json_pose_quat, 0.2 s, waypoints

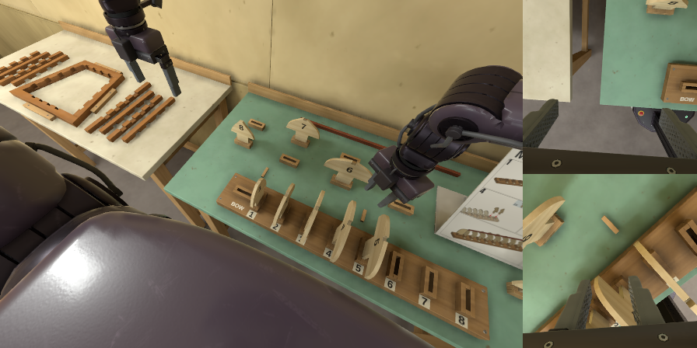R 455 -107 187, 0 0 -100, -62 -78 0, 40. L 407 484 331, 0 0 -100, 0 -100 0, 110. Base. Head 28 57. Camera 117 35 646, 47 25 -85, 47 -88 0
{"right": {"position": [0.455, -0.107, 0.187], "rotation": [0.001, -0.944, 0.329, 0.002], "gripper": 0.040}, "left": {"position": [0.407, 0.484, 0.331], "rotation": [0.001, 1.000, 0.000, -0.001], "gripper": 0.110}, "base": [0.000, 0.000, 0.000], "head": [0.491, 1.003]}

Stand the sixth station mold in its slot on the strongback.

{"right": {"position": [0.508, -0.079, 0.177], "rotation": [-0.001, -0.850, 0.527, -0.001]}, "left": {"position": [0.407, 0.485, 0.331]}}
